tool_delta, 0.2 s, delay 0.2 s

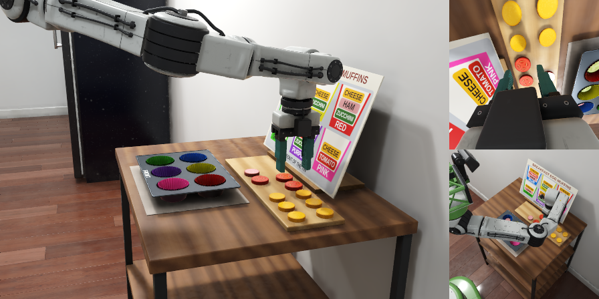R 156 373 1054, -1 100 0, -96 -1 -29, 52. Base. Camera 442, 0 31 95, 100 0 0

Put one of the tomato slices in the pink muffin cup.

R502492511501500500500 B500500500
